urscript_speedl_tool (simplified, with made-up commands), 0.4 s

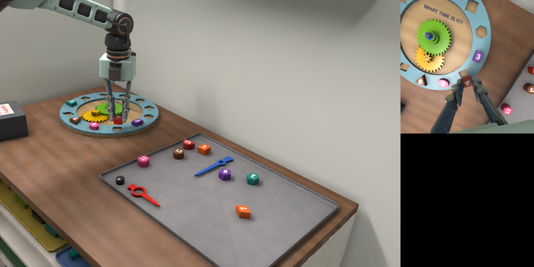R -209 562 1163, 0 100 0, 100 0 -5, 24. Base. Camera 639, 4 46 89, 100 -8 0

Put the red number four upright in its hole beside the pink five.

speedl(in_tool([0.021, -0.018, 0.017, -0.01, 0.00, -0.30]), a=5)
rq_move(255)
set_base([0.000, 0.000, 0.000])
